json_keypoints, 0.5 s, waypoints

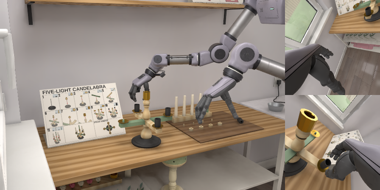R 625 -237 204, 7 -3 -100, 88 47 4, 39, tips 15 20 124, 23 74 126, 5 74 125, -11 40 66, -27 38 59. L 318 326 304, -15 17 -97, -99 4 16, 96, tips 15 12 123, 26 -105 124, 5 -106 125, -16 -106 122, -40 -102 103. Base. Camera 509 1230 618, 7 -96 -26, -100 -7 0
{"right": {"points": [616.6, -233.3, 323.3, 598.8, -251.5, 202.3, 651.0, -223.3, 205.0], "thumb": [15.0, 19.8, 124.3], "index": [22.9, 74.1, 125.5], "middle": [5.0, 74.2, 124.9], "ring": [-11.3, 40.2, 65.7], "little": [-27.1, 37.7, 59.1]}, "left": {"points": [335.4, 306.0, 420.6, 260.4, 328.3, 312.7, 374.9, 323.7, 294.6], "thumb": [15.0, 12.0, 123.1], "index": [25.9, -105.4, 124.4], "middle": [5.0, -106.2, 125.3], "ring": [-16.1, -106.3, 121.7], "little": [-39.7, -102.0, 103.2]}, "base": [0.0, 0.0, 0.000]}

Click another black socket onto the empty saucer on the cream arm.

{"right": {"points": [620.7, -238.0, 322.6, 592.5, -247.9, 202.7, 648.6, -227.5, 202.6], "thumb": [15.0, 19.6, 124.4], "index": [22.8, 74.7, 125.3], "ring": [-11.6, 40.6, 64.9], "little": [-27.3, 37.6, 59.2]}, "left": {"points": [335.3, 305.9, 420.5, 260.2, 328.2, 312.6, 374.7, 323.5, 294.4]}, "base": [0.2, 0.2, 0.000]}
